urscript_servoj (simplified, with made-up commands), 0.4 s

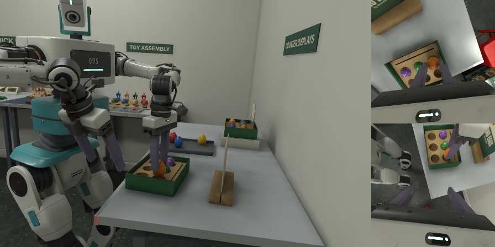R joints 86 75 -87 118 105 -71 -43, 397 -238 921, 5 42 -91, 99 -12 0, 100. L joints 84 -2 -90 69 84 -89 65, 472 -67 864, 0 0 -100, -11 -99 0, 38. Torso joints 339. Base. Camera 847 -767 1200, -37 90 -24, 92 39 5
right: servoj([1.4970, 1.3086, -1.5151, 2.0533, 1.8401, -1.2362, -0.7584])
right: rq_move(56)
left: servoj([1.4678, -0.0356, -1.5625, 1.2075, 1.4726, -1.5464, 1.1383])
left: rq_move(179)
set_torso([0.339])
set_base([0.000, 0.000, 0.0000])

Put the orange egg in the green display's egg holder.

right: servoj([1.4947, 1.3087, -1.5168, 2.0531, 1.8382, -1.2331, -0.7598])
left: servoj([1.4120, -0.0431, -1.5979, 1.1825, 1.4336, -1.4947, 1.1262])
left: rq_move(149)
set_torso([0.340])
